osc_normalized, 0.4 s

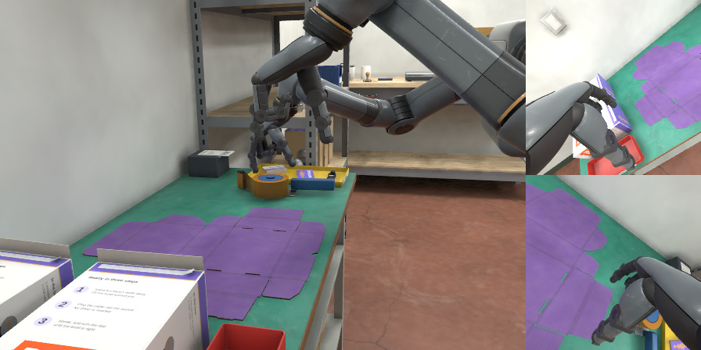R 616 -59 903, -21 2 -98, 97 -12 -21, 58, tips 17 -7 124, 28 92 125, 6 44 75, -13 41 67. L 450 438 1079, -2 0 -100, -100 -1 2, 58, tips 17 7 124, 28 -92 125, 6 -44 75, -13 -40 67. Base. Camera 290 1070 1199, 29 -92 -27, -96 -29 -3

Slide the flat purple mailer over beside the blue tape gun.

[0.125, 0.001, -0.191, 0.000, 0.000, 0.000, 0.30, 0.001, 0.078, -0.076, -0.010, -0.079, -0.090, 0.000, 0.000, 0.000, 0.000, 0.000, 0.000, 0.359, -0.105, -0.422, -0.011, 0.081, 0.072, 0.29, 0.001, -0.079, -0.076, -0.010, 0.079, -0.090, 0.000, 0.000, 0.000, 0.000, 0.000, 0.000, 0.000, 0.000, 0.000]
